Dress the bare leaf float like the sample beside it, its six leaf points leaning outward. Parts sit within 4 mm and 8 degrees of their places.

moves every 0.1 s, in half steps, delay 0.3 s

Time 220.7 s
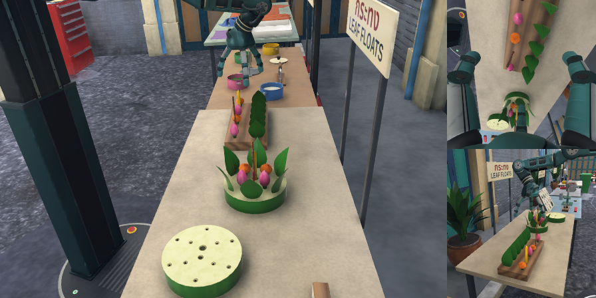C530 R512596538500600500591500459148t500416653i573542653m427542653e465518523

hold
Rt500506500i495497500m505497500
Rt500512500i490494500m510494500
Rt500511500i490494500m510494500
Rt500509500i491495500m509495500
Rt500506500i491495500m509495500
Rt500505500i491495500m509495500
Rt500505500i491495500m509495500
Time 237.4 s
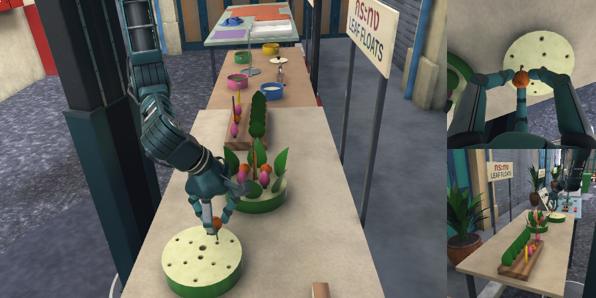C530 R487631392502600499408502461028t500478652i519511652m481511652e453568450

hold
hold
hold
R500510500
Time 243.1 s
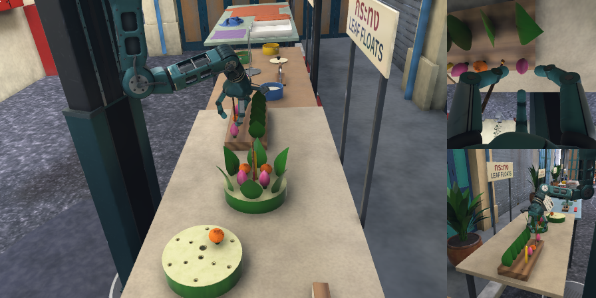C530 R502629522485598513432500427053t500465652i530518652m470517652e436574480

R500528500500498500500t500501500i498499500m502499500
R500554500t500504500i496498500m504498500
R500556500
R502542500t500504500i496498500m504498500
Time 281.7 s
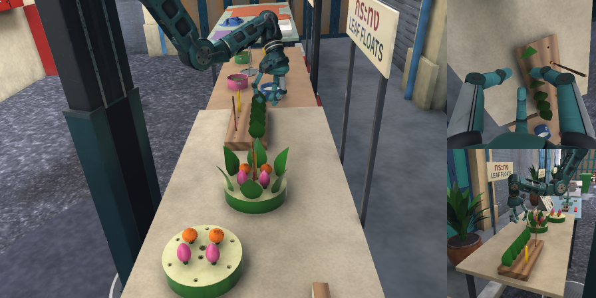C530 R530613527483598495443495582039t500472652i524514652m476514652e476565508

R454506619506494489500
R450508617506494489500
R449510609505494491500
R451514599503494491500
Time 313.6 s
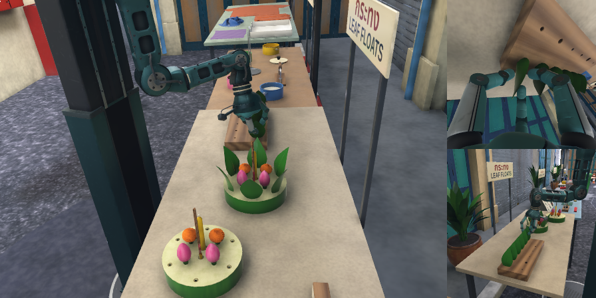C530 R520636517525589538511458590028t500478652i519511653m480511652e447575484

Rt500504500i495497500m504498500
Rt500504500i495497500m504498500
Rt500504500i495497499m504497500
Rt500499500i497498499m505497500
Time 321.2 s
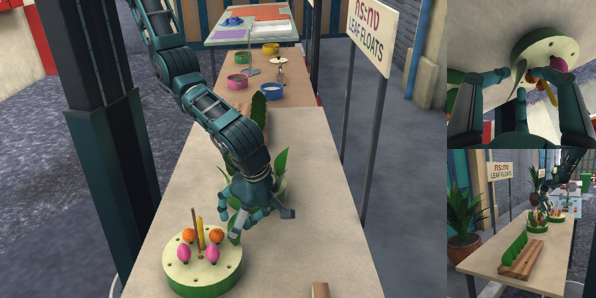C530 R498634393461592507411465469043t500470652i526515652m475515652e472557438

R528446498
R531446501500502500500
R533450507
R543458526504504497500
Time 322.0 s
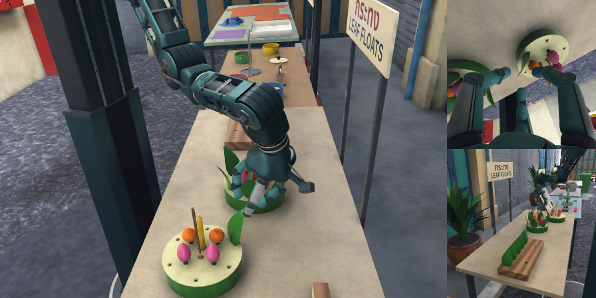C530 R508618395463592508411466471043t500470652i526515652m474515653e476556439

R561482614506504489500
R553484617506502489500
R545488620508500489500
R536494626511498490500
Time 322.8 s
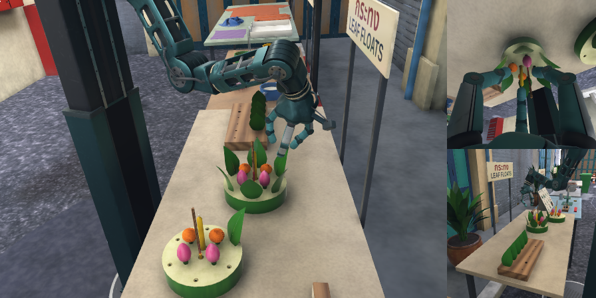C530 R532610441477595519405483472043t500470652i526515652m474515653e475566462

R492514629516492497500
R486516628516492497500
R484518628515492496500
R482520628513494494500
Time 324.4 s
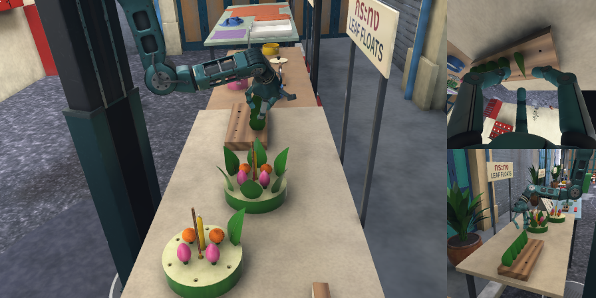C530 R525623524484589542410504457043t500470652i526515652m474515653e453575484

R494540523
R492548528t500504500i496498500m504497500
R492546528502502500500t500504500i496498500m505497500
R493538521t500504500i496498500
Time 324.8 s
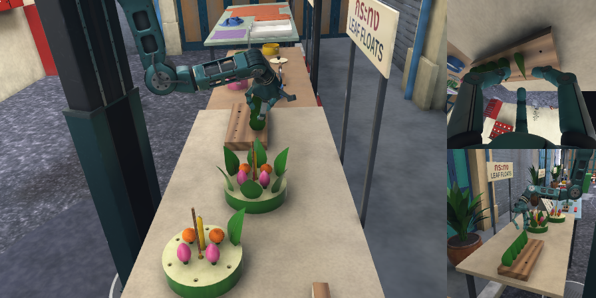C530 R525625525484589542410504457042t500470652i526515652m475514653e453575484

R494528515t500504500i496498500m505497500
R497514509t500504500i496498500m505497500
Rt500504500i496498500m505497500
Rt500504500i496498500m505497500
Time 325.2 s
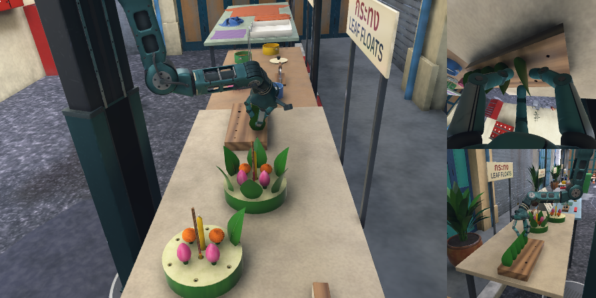C530 R523635531484589543409504458030t500476652i521512652m481511653e453575485

Rt500504500i496498500m505497500
Rt500504500i496498500m505497500
Rt500504500i496498500m505497499
Rt500504500i496497500m505497499
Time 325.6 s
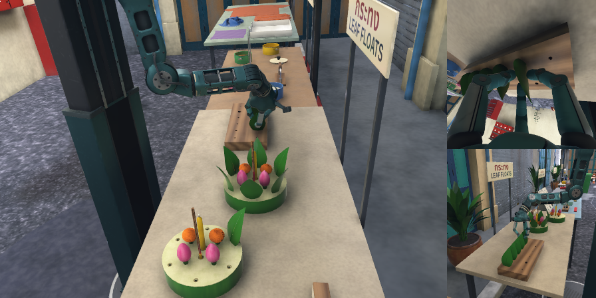C530 R523637532484589543409504458019t500481652i516509652m486508653e453575485

Rt500504501i499500500m501499500
Rt500505500
R500498500t500501499i496498498m503498498
R500484500t500503498i491495496m508496496
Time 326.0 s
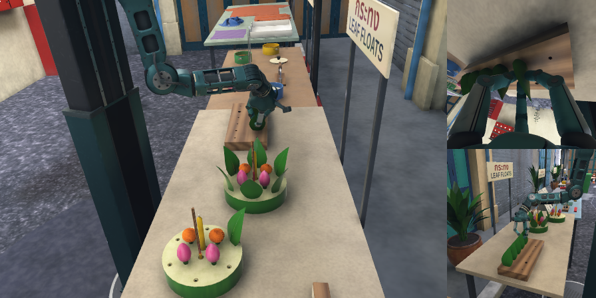C530 R523637532484589543409504458010t500486652i513507653m491505653e453575485

R500466500t500505496i487493493m512494493
R502456498498498498500t500507496i486492493m512494493
R503454491495494497500
R505462471484484490500i487493493m510495494
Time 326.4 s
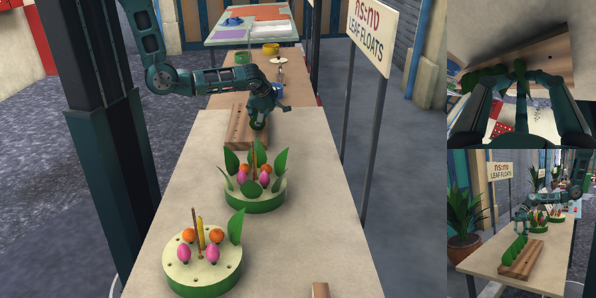C530 R523634532484589543409505458007t500488652i513507653m492505652e452575485

R508468448473474480500t500504498i487493493m510495494
R510470425461460474500i487493493m510495494
R510470407455450471500i487493493m511495494
R510466397451446471500i487493493m511496494
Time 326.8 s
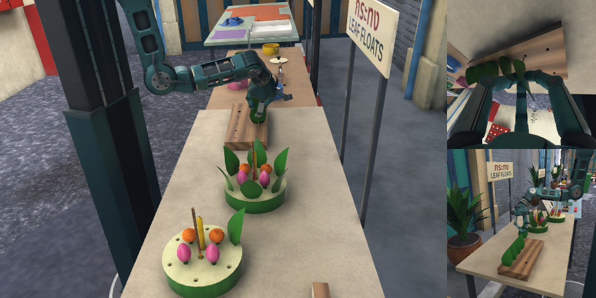C530 R524626527487593535413506450005t500490651i512507653m493504652e452575484

R509462391447444474500m511496494
R509460389446444476500i487493493m510496495
R506460388446444480500i487493493m511496495
R504460384445444484500i486493492m511497494
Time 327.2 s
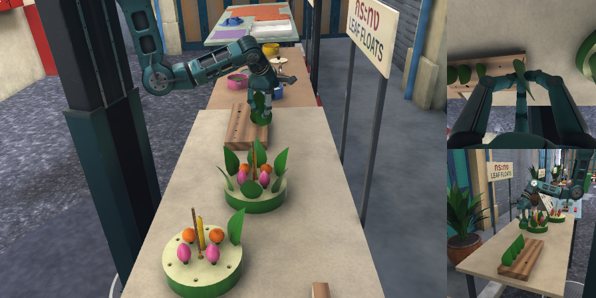C530 R526620509499600505434503425004t500490651i512507653m493504652e451575484

R503458382446444488500t500503499i486493492m511497494
R500460383446446492500i486494493m511497494
R495464381445446497500i486494493m511497494
R487468379444446505500i486494492m511497494
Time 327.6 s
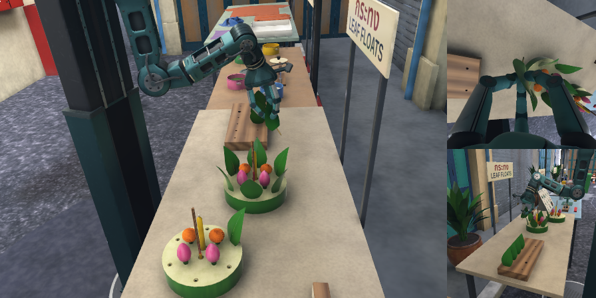C530 R529611484521593471468478408004t500490650i512507653m494504652e449575483

R481472378445446511500i486494492m511498494
R471482381446444519500i486494492m511498494
R462492387450442526500i486494492m511498494
R451504394455442536500i486494492m511498494
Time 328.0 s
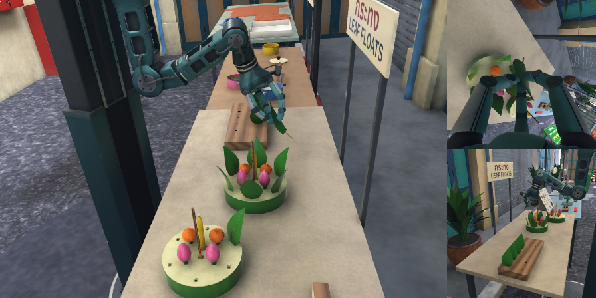C530 R528603459540576450503444417004t500490651i512507653m494504652e446575483

R442514404460442543500i486494492m511498494
R434524415467442548500i486494492m511498494
R428532426474444553500i486494493m511498495
R423540437479444556500i486494493m511498495
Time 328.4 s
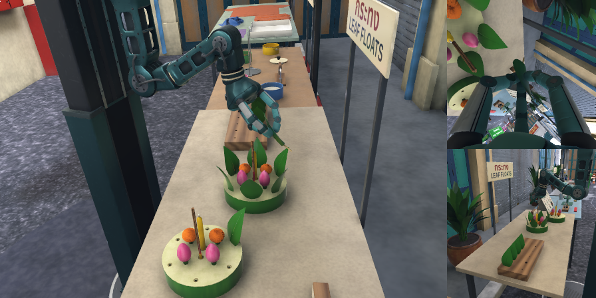C530 R521600434552565444543424452004t500490651i512507652m494504652e444575483

R419544446483446559500i486494493m511498495
R414546453488448563500t501502499i486494492m512498494
R412546457492450562500i486494492m512498494
R417548463496454561500i486494492m512498494
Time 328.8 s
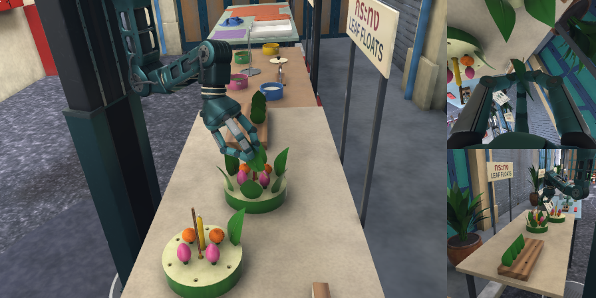C530 R507606419549573453580441493004t500490651i512507653m494504652e444575484

R426548469497460555500i486494492m512498494
R450544478498472539500i486494492m512499494
R474538488498484523500i486494492m512499494
R491524495498492511500i486494492m512499494
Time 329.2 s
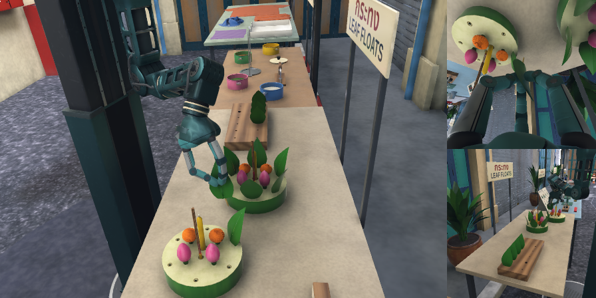C530 R488616410529588463594481529004t500490651i512507652m494504652e444575484

Ri486494492m512499494
Rt501502499i486494492m512499494
Rt501502499i485494492m512499494
R500500500500502500500t501502499i485494492m512499494
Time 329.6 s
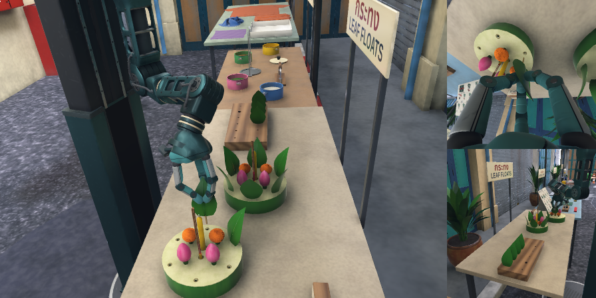C530 R480624407517592465590500543004t500490651i512507652m494504652e444575484

R500506500502502502500t501502499i485494492m512499494
R502510500504500501500t501502499i485494492m512499494
R502514500t501502499i485494492m512499494
R500516498t501502499i485494492m511499494
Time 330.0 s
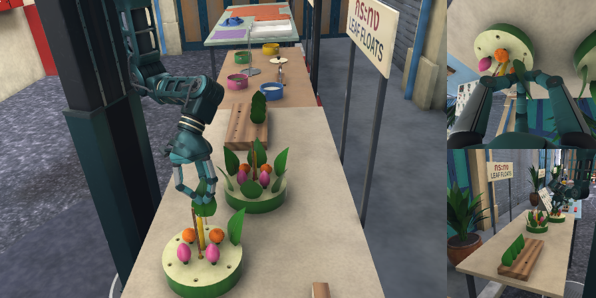C530 R480624407516593466591500542004t500490651i512507652m494504652e444575484

R500518498t501502499i485494492m511499494
R500520500i485494492m511499495
R500522500i485494492m511499495
R500524498i485494492m511499495
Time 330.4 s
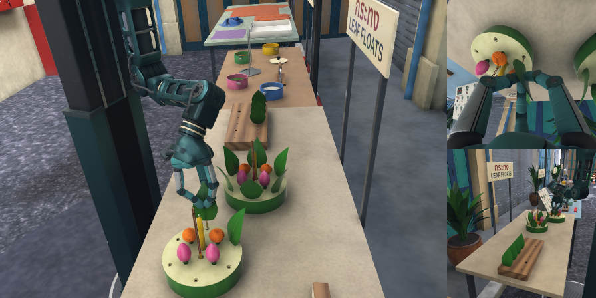C530 R481628407516593467591500542004t500490651i512507652m494504651e444575483

R500524498t501501500i485494492m512499495
R500520500t501501500i485494492m512499495
R500512500t501501500i485494492m512499495
Rt501502499i485494492m511499494
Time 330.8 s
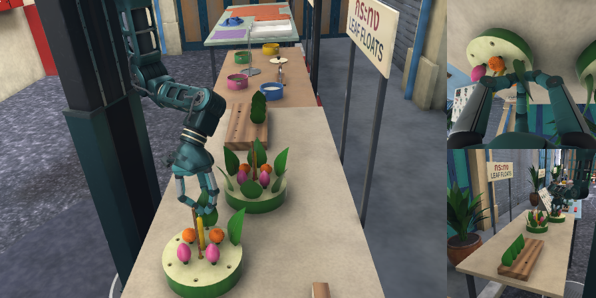C530 R481632406516593467591500542004t500490651i512507652m493504652e445575483

Rt501502499i485494492m511499494
Rt501501499i485494492m511499494
Rt501501499i485494491m511499494
Ri490496495m507499497
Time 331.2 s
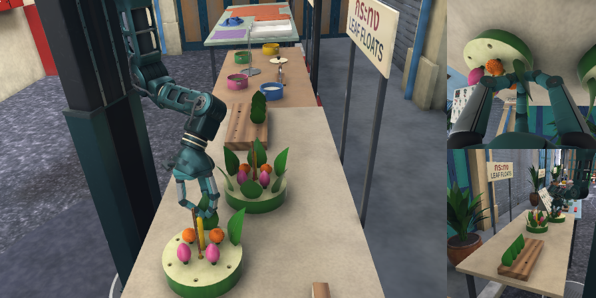C530 R481634406516593467591500542004t500490651i512507652m494504652e445575483

Rt500501500i498499499m502500499
Rt500499500i501500500m499500500
Rt500498500i501501500m499501500
Rt500497500i501501500m498501500
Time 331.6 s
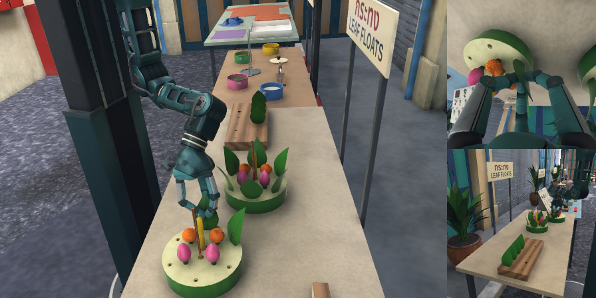C530 R481634406516593467591500542005t500490651i512507653m493504652e445575483

Rt500497501i501501500m498501500
Rt500493501i505503499m491505500
Rt500487501i510506499m486508500
Rt500485501i512507500m484509501
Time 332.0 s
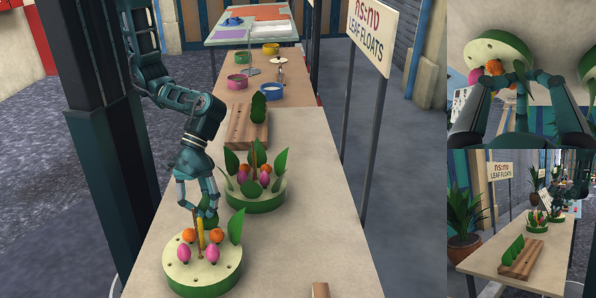C530 R481634406516593467591500542009t500487651i514508653m492505652e445575483

Ri508505501
Rt500494500i504502500
hold
hold
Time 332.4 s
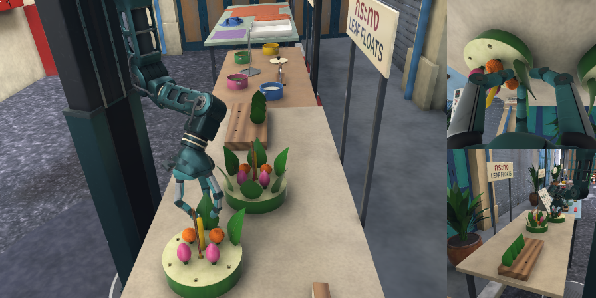C530 R481634406516593467591500542039t500472652i525514653m477514652e445575483

hold
R498494502
R496478511
R495462517
R494450523
